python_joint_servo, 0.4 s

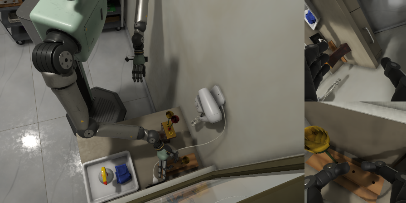R joints 21 27 -43 65 27 -39 140, 700 -383 871, 75 -39 -53, -45 -89 2, 17, tips 0 -18 129, 23 103 129, 0 17 131, -23 102 129. L joints 51 62 -110 127 -1 -24 17, 356 81 942, 33 -63 -71, 19 78 -60, 94, tips 0 57 145, 23 -55 147, 0 -55 147, -23 -55 146. Torso joints 904. Base. Camera 445 -581 2064, 2 42 -91, 96 26 14
right.servo_j([0.367, 0.475, -0.755, 1.142, 0.467, -0.674, 2.445])
right.gripper.move(0.017)
right.move_thumb(0.000, -0.018, 0.129)
right.move_index(0.023, 0.103, 0.129)
right.move_middle(0.000, 0.017, 0.131)
right.move_ring(-0.023, 0.102, 0.129)
left.servo_j([0.892, 1.083, -1.912, 2.208, -0.014, -0.413, 0.301])
left.gripper.move(0.094)
left.move_thumb(0.000, 0.057, 0.145)
left.move_index(0.023, -0.055, 0.147)
left.move_middle(0.000, -0.055, 0.147)
left.move_ring(-0.023, -0.055, 0.146)
torso.move(0.904)
base.move(0.000, 0.000, 0.000)

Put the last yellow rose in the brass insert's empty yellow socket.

right.servo_j([0.419, 0.436, -0.782, 1.055, 0.455, -0.653, 2.466])
right.gripper.move(0.018)
right.move_thumb(0.000, -0.019, 0.129)
right.move_middle(0.000, 0.017, 0.130)
right.move_ring(-0.023, 0.103, 0.129)
left.servo_j([0.891, 1.083, -1.913, 2.209, -0.013, -0.414, 0.299])
left.gripper.move(0.095)
left.move_middle(0.000, -0.056, 0.147)
